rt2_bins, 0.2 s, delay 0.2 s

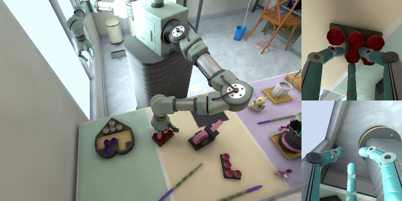R 406 -300 149, 0 0 -100, -90 43 0, 34, tips 0 -25 147, 22 13 146, -22 12 146. L 305 397 37, 0 0 -100, 70 72 0, 34, tips 0 25 146, 21 -13 147, -22 -13 146. Base. Camera 530 705 791, -31 -54 -78, -82 57 -6

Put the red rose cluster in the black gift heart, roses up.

0 128 128 128 128 128 128 193 128 128 128 128 128 128 128 128 128 128 128 128 128 128 128 208 128 125 128 125 130 128 131 130 128 128 128 128
